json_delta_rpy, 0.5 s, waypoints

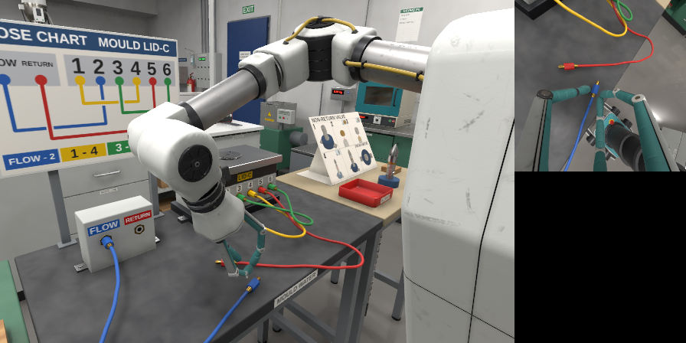R 380 -4 81, 17 -50 -85, -95 -31 0, 16, tips 0 -29 200, 6 3 200, -6 3 200. Base. Camera -15 268 429, 77 -55 -32, -57 -82 4

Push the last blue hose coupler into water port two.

{"arm": {"position": {"x": -5.0, "y": -4.1, "z": -31.8}, "rotation": {"roll": -0.2, "pitch": 0.2, "yaw": -1.7}, "thumb": {"thumb_x": 0.0, "thumb_y": 0.1, "thumb_z": 0.0}, "index": {"index_x": -0.3, "index_y": 0.3, "index_z": 0.0}, "middle": {"middle_x": 0.5, "middle_y": 0.1, "middle_z": -1.0}}, "base": {"forward": 0.0, "left": 0.6, "turn_left": 0.0}}
